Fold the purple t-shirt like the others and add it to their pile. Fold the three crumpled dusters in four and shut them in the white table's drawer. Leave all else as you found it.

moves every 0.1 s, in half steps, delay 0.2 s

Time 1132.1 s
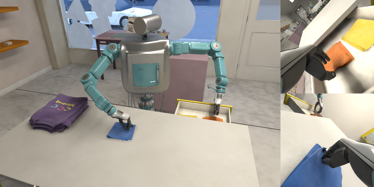C529 R472698504514599497597486481000t514544623i521550625m504549624e406644568 L631710559500600500533500594040t515481624i521426626m504426626e640617637

hold
Rt506530484
Ri497478488
hold
R502502500m500490495
R508502502
R516504505
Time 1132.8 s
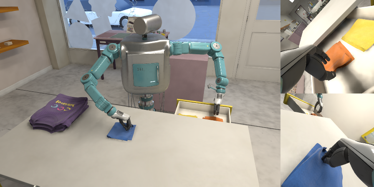C529 R472698504514599497597486481000t513546623i521548625m505549624e406644568 L631710559500600500533500594040t515481624i521426626m504426626e641617637

R522504507i497479488e504498496
R528502507
R530502507500502500500
R534502509
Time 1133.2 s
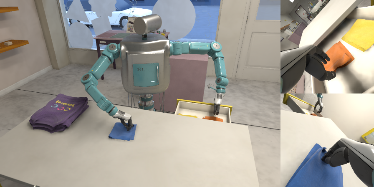C529 R475698505514599497597486481000t512548622i521545624m502549624e407644567 L631710559500600500533500594040t515481624i521426626m504426626e641617636

R534502509i497480489
R534502509500500498500
R534502509500502498500t507528485
R534502509
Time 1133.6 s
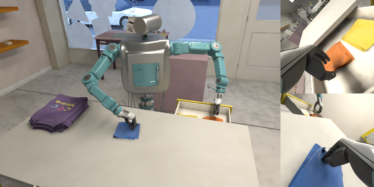C529 R482698507514599497597486480000t512548622i521545624m502549624e409645567 L631710559500600500533500594040t515481624i521426626m504426626e641617636

R534502509
R534502509m503490495
R534502509500502498500
R534502509
